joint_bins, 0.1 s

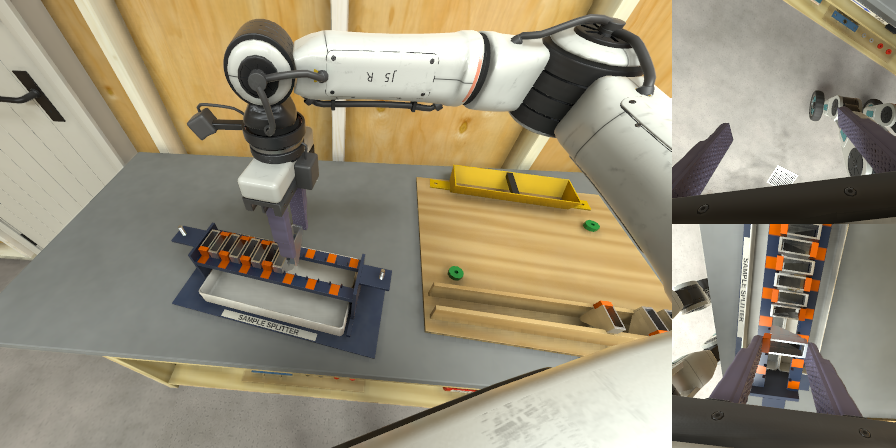R joints 97 20 -89 96 -83 93 18, 436 -41 191, 0 0 -100, 85 -53 0, 51. L joints 60 133 -52 136 114 -86 26, 180 450 235, 0 0 -100, 29 -96 0, 128. Torso joints 394. Base. Head -17 48. Camera 145 -23 541, 63 -20 -75, -30 -96 0

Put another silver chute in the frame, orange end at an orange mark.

126 128 127 129 126 126 128 82 128 128 128 128 128 128 128 255 128 128 128 128 128 128
